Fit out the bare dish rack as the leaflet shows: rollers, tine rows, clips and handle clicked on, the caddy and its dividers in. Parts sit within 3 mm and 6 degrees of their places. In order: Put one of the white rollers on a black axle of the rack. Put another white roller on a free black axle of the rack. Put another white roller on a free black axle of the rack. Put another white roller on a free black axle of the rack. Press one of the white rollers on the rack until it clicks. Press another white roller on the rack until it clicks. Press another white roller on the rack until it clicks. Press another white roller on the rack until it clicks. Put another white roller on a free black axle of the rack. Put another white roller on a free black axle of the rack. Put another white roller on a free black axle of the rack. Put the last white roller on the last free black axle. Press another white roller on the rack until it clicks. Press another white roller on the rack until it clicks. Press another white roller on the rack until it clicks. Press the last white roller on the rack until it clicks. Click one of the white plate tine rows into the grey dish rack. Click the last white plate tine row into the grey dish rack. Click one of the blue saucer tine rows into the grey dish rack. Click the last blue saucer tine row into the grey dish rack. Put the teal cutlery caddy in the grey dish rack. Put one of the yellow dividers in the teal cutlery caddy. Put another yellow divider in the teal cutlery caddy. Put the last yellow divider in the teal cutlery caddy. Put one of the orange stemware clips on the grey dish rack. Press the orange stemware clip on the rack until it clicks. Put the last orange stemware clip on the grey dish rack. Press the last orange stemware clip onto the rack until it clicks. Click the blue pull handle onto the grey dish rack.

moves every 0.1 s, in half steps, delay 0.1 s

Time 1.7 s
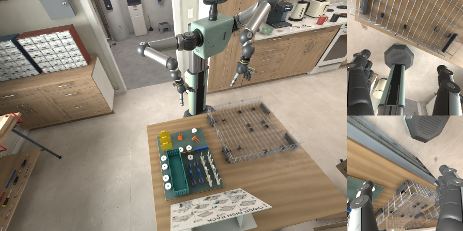C549 R509710478532595502552480583126t500425645i523574647m500574647r477574647e432632522 L599683484499600500414500449126t500576645i523426647m500426647r477426647e638581545

R581478471486468495500e535514423
R577474472486468497500e541504423
R570470474486468501500e544492426
R561466473484468503500
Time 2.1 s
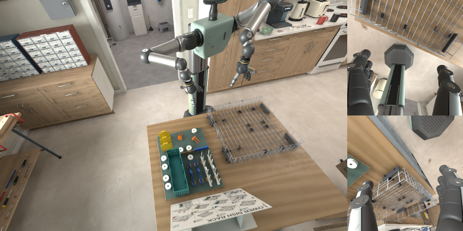C549 R526705471534594502530487595126t500425645i523574647m500574647r477574647e440633505 L599683484499600500414500449126t500576645i523426647m500426647r477426647e638581545

R553462472482470504500
R546458474479472508500e543464445 Le496502496
R538458473479476510500e544454452
R533452469479476512500e544444456
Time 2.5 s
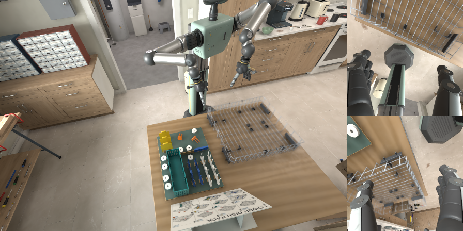C549 R536699465531595498511499599126t500425645i523574647m500574647r477574647e447629496 L599683484499600500414500449126t500576645i523426647m500426647r477426647e638581545

R524454472481480512500e539444467
R518458475481484510500e532450479
R512458477481486510500e529452484
R508462479485488511500e525454488
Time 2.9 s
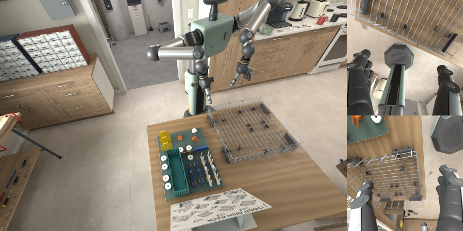C549 R542688457523596486493516599126t500425645i523574647m500574647r477574647e456615488 L599683484499600500414500449126t500576645i523426647m500426647r477426647e638581545

R504466482487490511500e523458492
R503468484487492509500e518464496
R503474488489494507500e514472497
R503480492492496505500e512480497
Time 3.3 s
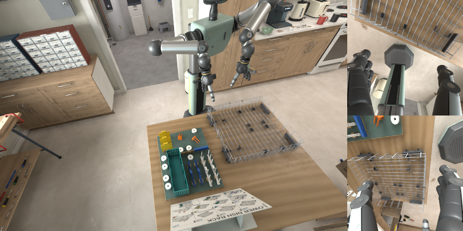C549 R542682453517596479486524596126t500425645i523574647m500574647r477574647e460608488 L599683484499600500414500449126t500576645i523426647m500426647r477426647e638581545

R500486496e508486499
R500492500498500502500
hold
hold
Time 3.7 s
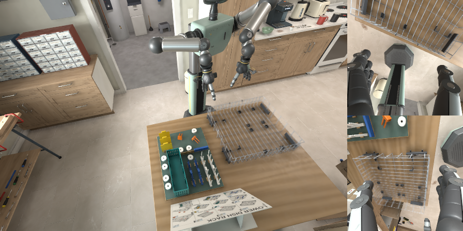C549 R542679451515596475483527595126t500425645i523574647m500574647r477574647e461605488 L599683484499600500414500449126t500576645i523426647m500426647r477426647e638581545

hold
hold
R501496506
R501496508
hold
